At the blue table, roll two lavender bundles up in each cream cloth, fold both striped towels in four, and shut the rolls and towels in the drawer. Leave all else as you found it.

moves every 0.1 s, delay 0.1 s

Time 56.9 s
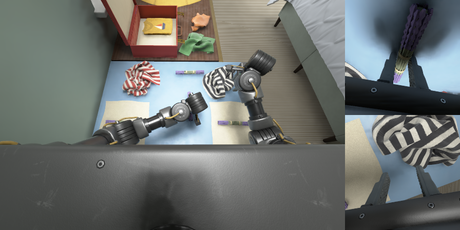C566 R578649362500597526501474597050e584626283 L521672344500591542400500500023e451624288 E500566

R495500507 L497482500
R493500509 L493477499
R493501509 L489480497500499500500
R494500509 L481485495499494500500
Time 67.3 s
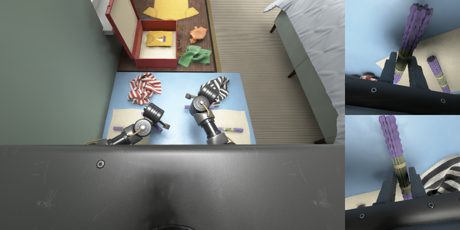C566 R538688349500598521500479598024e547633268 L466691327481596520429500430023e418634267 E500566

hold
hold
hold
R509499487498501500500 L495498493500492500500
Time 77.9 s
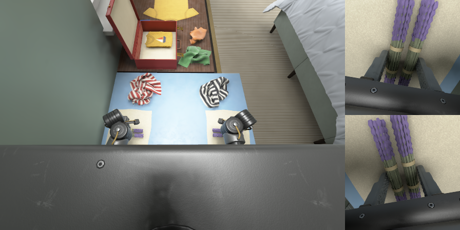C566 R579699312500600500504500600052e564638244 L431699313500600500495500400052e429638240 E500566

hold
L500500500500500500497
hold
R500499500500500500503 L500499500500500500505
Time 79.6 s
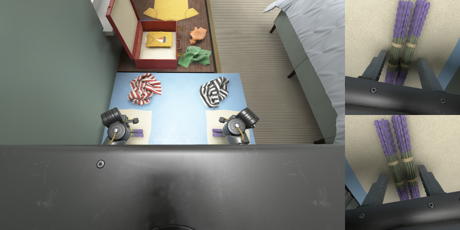C566 R579694312500600500504500600058e574637242 L431693312500600500495500400058e422637240 E500566

R500500471e505498475 L500501470
R499502467e500498470 L500503466500500499497
R500503467500500500496e495498468 L499503467
R500503467500500500497e490497465 L500502467500500500497
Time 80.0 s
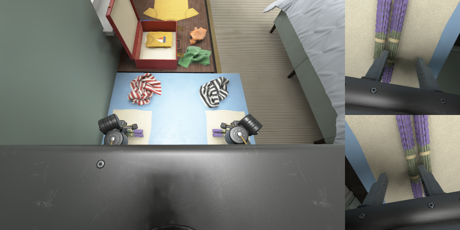C566 R579693300500600501504499600054e577636230 L431692301500600500495500400052e419636228 E500566

R500502475e490497473 L500502475
R500501487500500500497e495498486 L500501487500500500497
Re499500497
R500501501499500500497 L500501501499500500497
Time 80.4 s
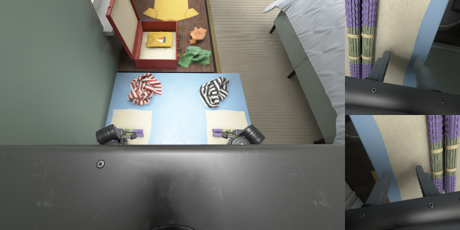C566 R579693292500600501504499600049e574635223 L431693293500600501495501400046e418634221 E500566

hold
R500500500500500500497 L500500500500500500497
hold
R500500500500500500497 L500500499500500500497
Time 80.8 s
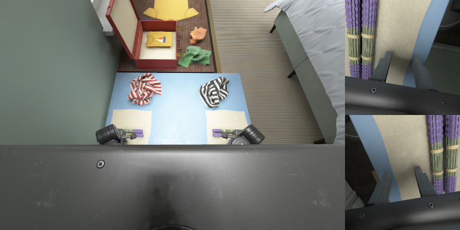C566 R578693291500600500504500600043e575635222 L431693292500600500496500400040e418634221 E500566

L499500500
R501500501500500500497 L500500501500500500497
hold
R500501500500500500494
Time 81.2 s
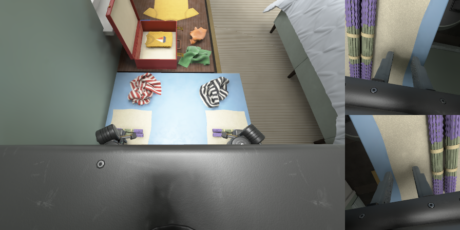C566 R579693292500600500504500600037e575635223 L431693293500600500496500400034e418634221 E500566

R499505501
R499511502
R499514503
R499514502
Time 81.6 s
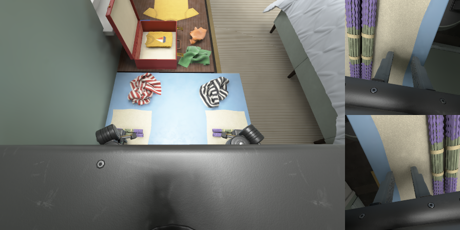C566 R578695292500600500504500600031e570636224 L431693293500600500496500400034e418635221 E500566

R499510501
R500507500
R501504500
R500504499
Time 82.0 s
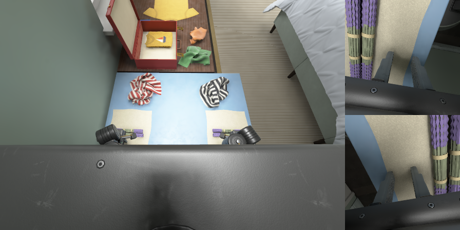C566 R578700293500600500504500600031e561637226 L431693293500600500496500400034e418634221 E500566

hold
R500502499500500500497
R500502500500500500496
R500502500500500500509
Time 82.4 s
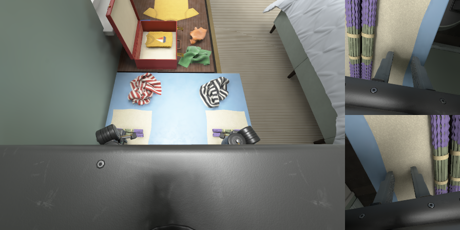C566 R579700293500600500504500600031e559637227 L431693293500600500496500400034e418635221 E500566

hold
hold
hold
hold
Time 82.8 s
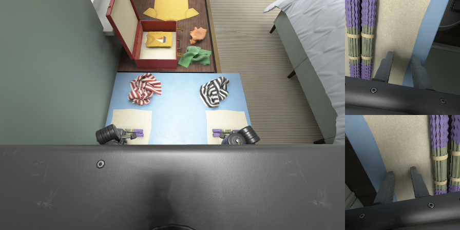C566 R578700293500600500504500600030e560637227 L431693293500600500496500400034e418635221 E500566

hold
R500502499500500500494
hold
hold
hold
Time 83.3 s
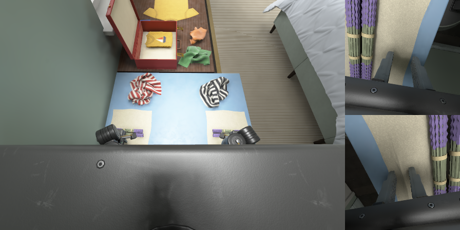C566 R578700293500600500504500600024e560637227 L431693293500600500496500400034e418635221 E500566

R500502500501500500495
hold
R500502500500500500500
hold
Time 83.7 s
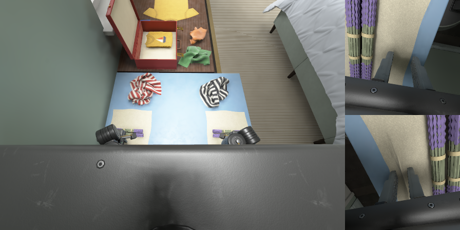C566 R579700293500600500504500600019e559637227 L431693293500600500496500400034e418635221 E500566

R500502501500500500495
hold
R500502500500500500495
hold
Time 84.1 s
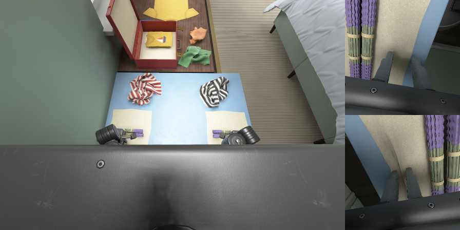C566 R578700293500600500504500600010e560637227 L431693293500600500496500400034e418635221 E500566

R500502500500500500497
hold
R500502500500500500497
hold
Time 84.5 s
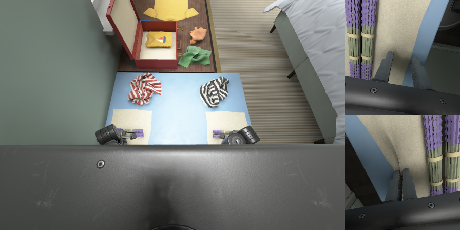C566 R578700293500600500504500600002e560637227 L431693293500600500496500400034e418635221 E500566

hold
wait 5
R501495502
R500487505
R500481509496500501500
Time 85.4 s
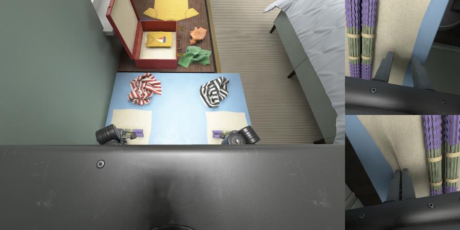C566 R579700293500600500504500600002e562637226 L431693293500600500496500400034e418635221 E500566

R499480511492500501500
R501484512489500501500
R500489513490500501500
R499492514490500500500
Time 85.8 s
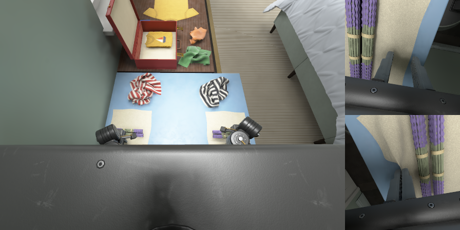C566 R578693297500600491504509600002e584635233 L431693293500600500496500400034e417635221 E500566

R499493515491500500500
R501495515491500500500
R501499516491500500500e486503521
R501501517491500500500e472506516
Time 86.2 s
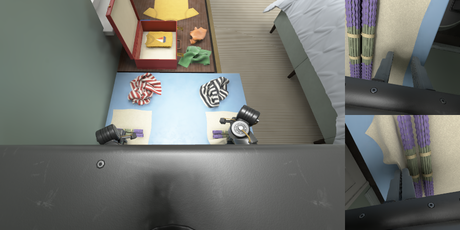C566 R578690303500598478504522598002e589634245 L431693293500600500496500400034e418634221 E500566

R499503516492500500500e466507513
R500503515493500500500e472504515
R500504513494500500500e478502517
R501504513495500500500e482500519
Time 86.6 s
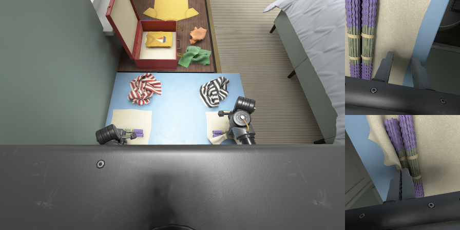C566 R579691309500594466504534594002e578636252 L431693293500600500496500400034e418635221 E500566

R500504512495500500500e485499518
R500502508e491499513 L500500500
Re496500505
hold
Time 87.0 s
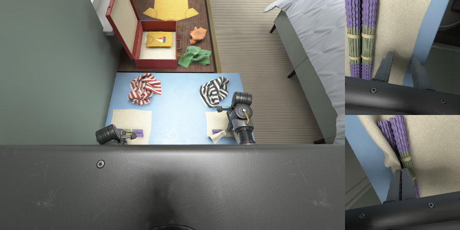C566 R578692314499592460504540591002e572636259 L431693292500600500496500400034e418634221 E500566

hold
hold
hold
R500496489505500500500
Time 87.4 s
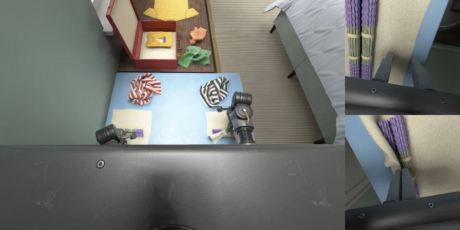C566 R578692314500592460504540592002e571636259 L431693293500600500496500400034e418635221 E500566

R500492476511500500500
R499492467515500500500
R499495468514500500500
R500500474512500500500
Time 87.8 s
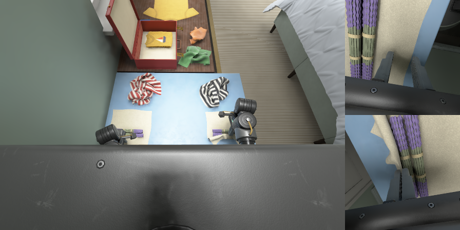C566 R578690306500596472504528596002e571637245 L431693292500600500496500400034e418635221 E500566

R501505481510500500500
R500507485509500500500
R500509485508500499500
R500514484510500500500
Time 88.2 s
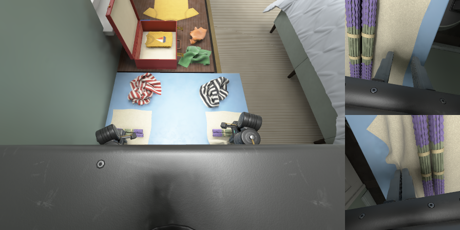C566 R578691297499599489504511599002e565636225 L431693292500600500496500400034e418634221 E500566

R500519484511500500500
R499517489
R500512496503500499500
R501509500
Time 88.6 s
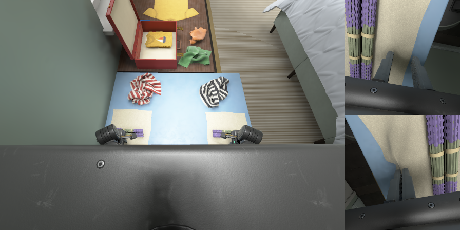C566 R578697292499600500504500600002e556635219 L431693293500600500496500400034e418635222 E500566

R501509500500500500510
R500505500500500500508
hold
hold
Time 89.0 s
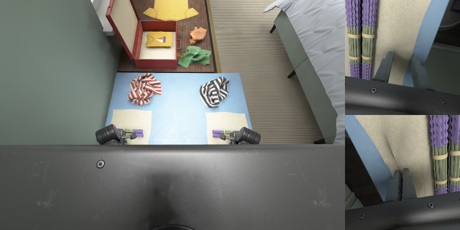C566 R578700292500600500504500600010e555635219 L431693293500600500496500400034e418635221 E500566

R499501500500500500497
hold
R500501500500500500506
hold
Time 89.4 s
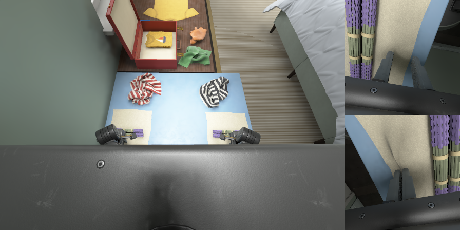C566 R578700292500600500504500600003e555635218 L431693293500600500496500400034e418635221 E500566

hold
hold
R500501500500500500509
hold
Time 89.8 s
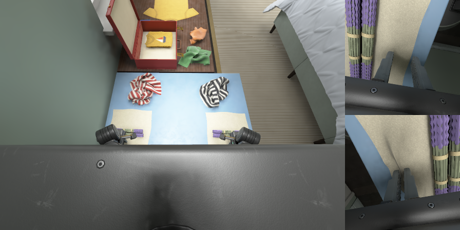C566 R578700292500600500504500600008e555635218 L431693293500600500496500400034e418635221 E500566

R500501500500500500509
hold
R500501499500500500508
hold
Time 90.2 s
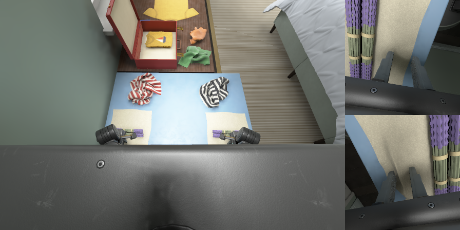C566 R578700292500600500504500600025e555635218 L431693293500600500496500400034e418635221 E500566

hold
hold
R500500500500500500509
R500494501
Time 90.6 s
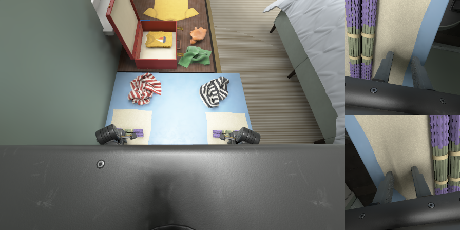C566 R578700292500600500504500600042e555635218 L431693293500600500496500400034e418635221 E500566

R500486503500500500508
R500481504
R498482505500500500513
R489487511
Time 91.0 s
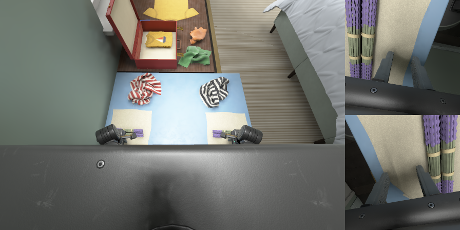C566 R578695293500600501504499600057e557635218 L431693293500600500496500400034e418635221 E500566

R479493518500499500514
R474497522
R473498524500498501514
R472498524
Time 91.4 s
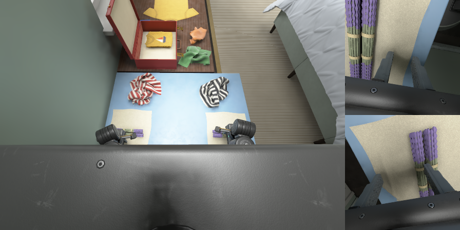C566 R570692300501600500503500600084e564636222 L431693293500600500496500400034e418634221 E500566

R471497523500499501514
R472497523500499500500
R474497522
R483498514500499500500
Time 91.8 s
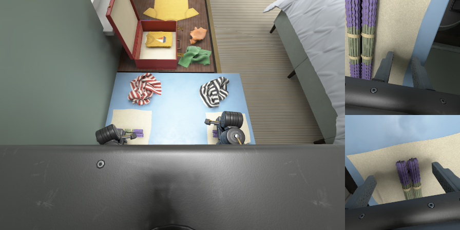C566 R559691310500600500501500600105e567637231 L431693293500600500496500400034e418635221 E500566

hold
hold
hold
hold
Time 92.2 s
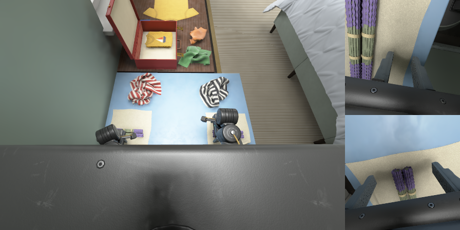C566 R556691312500600500501500600105e567638235 L431693293500600500496500400034e418635221 E500566

R504508500500500500493
R508515500
R510519498500500500492
R510517498
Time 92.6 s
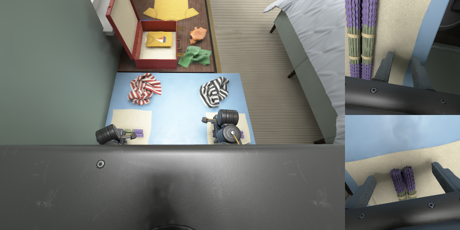C566 R558695312500600500501500600097e565638234 L431693292500600500496500400034e418634221 E500566

R507513499500500500493
R502507500
R500504501
R500504500
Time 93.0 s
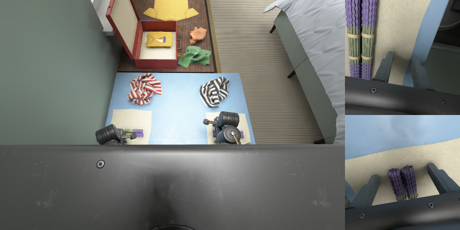C566 R560699311500600500501500600090e563638234 L431693293500600500496500400034e418635221 E500566

R500504500
R500504500
hold
hold
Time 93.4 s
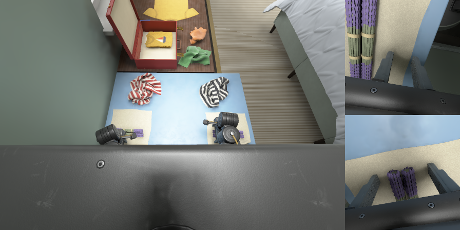C566 R560700312500600500501500600090e563638235 L431693293500600500496500400034e418635221 E500566

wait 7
Re496500503
Re496500506
Re496500509
Re496501513
Re497501517
Re498501522
Re500501523
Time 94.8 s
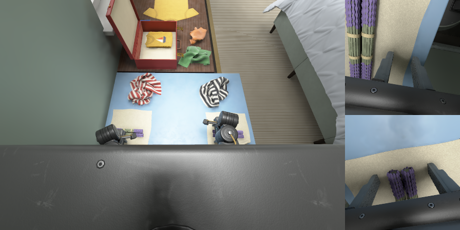C566 R560701312500600500501500600090e563638236 L431693293500600500496500400034e418635222 E500566

Re503501519
R497502499e502499512
R491502499e500498508
R483502501e499498506
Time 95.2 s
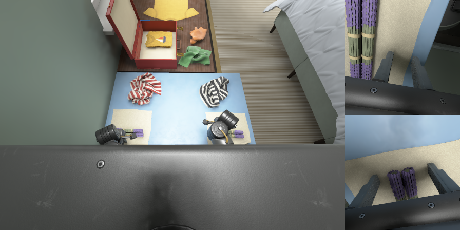C566 R559700312500600500501500600090e563638244 L431692293500600500496500400034e417634221 E500566

R477502503e498497504
R473502505e497497504
R473502505e492498491
R473502505500499501500e495498485
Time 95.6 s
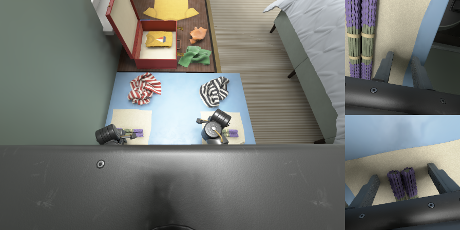C566 R550700313501600500501500600090e564638245 L431692293500600500496500400034e417634221 E500566

R473502504e497499487
R473502504e498500495
R472502504e496500504
R472502505e494500510
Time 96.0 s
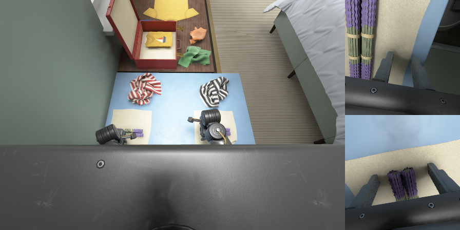C566 R538700316501600500500500600090e563638243 L431693293500600500496500400034e418635221 E500566

R471502505e494498540
R472502505500499501500e494497540
R471502503e494497537
R468502502e493497530
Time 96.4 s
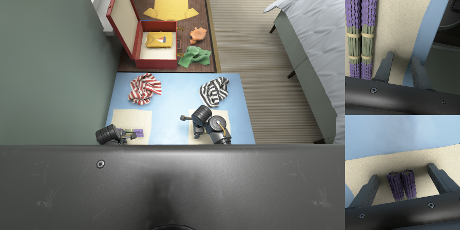C566 R530701318501600500499500600090e561638249 L431693293500600500496500400034e418635222 E500566

R470502504500500501500e494498520
R473502505
R474502506
R475502508
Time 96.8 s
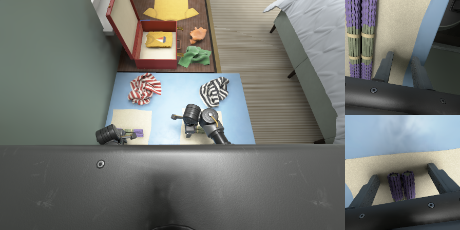C566 R518700320500600500499500600090e558636259 L431693293500600500496500400034e418635221 E500566

R475502509
R475502509500499501500
R475502508
R476502508501499500500
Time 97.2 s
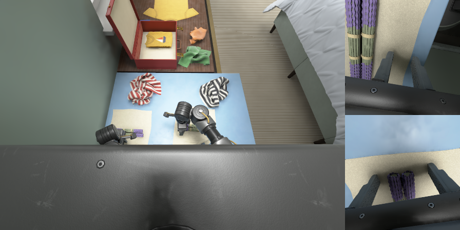C566 R508700323500600500498500600090e554635265 L431693293500600500496500400034e418635221 E500566

R475502508
R475502508
R475502508
R479502507
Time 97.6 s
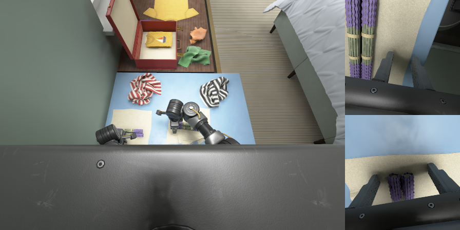C566 R499700326500600500497500600090e549632272 L431693293500600500496500400034e418635221 E500566

R484502505
R491502503
hold
hold
